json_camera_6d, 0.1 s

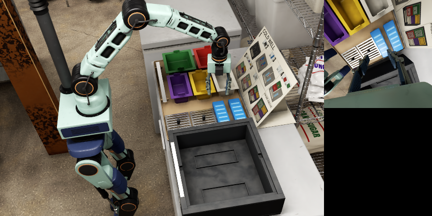R 250 -80 1625, 9 70 71, 99 1 -13, 66. Base. Camera 1316, -9 -69 -72
{"arm": {"position": [0.250, -0.080, 1.625], "rotation": [0.093, -0.719, 0.689, 0.992, 0.007, -0.126], "gripper": 0.066}, "base": [0.000, 0.000, 0.000]}

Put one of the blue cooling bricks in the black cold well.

{"arm": {"position": [0.272, -0.048, 1.657], "rotation": [-0.089, -0.707, 0.702, 0.991, -0.130, -0.005], "gripper": 0.066}, "base": [0.000, 0.000, 0.000]}
